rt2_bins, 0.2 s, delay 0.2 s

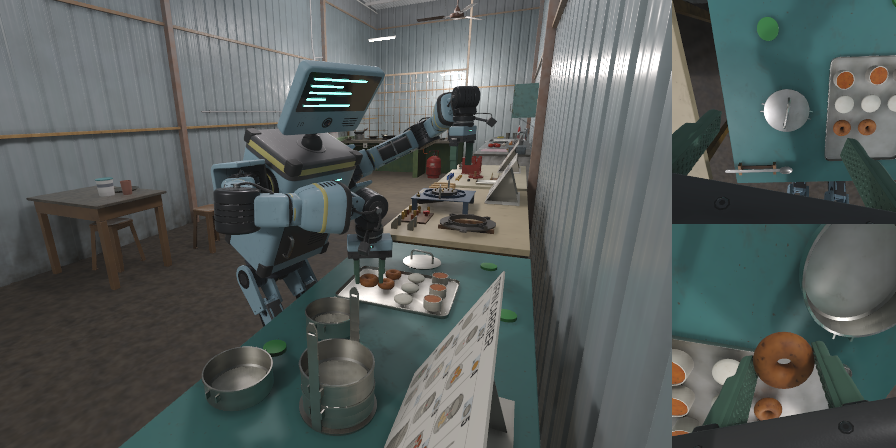R 461 -167 121, -9 11 -99, -76 -65 0, 50. L 498 307 372, 0 0 -100, 0 -100 0, 110. Base. Camera 986 -897 534, -63 72 -28, 76 65 -3

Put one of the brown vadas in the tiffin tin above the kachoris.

0 141 99 147 128 128 128 142 128 128 128 128 128 128 0 128 128 128
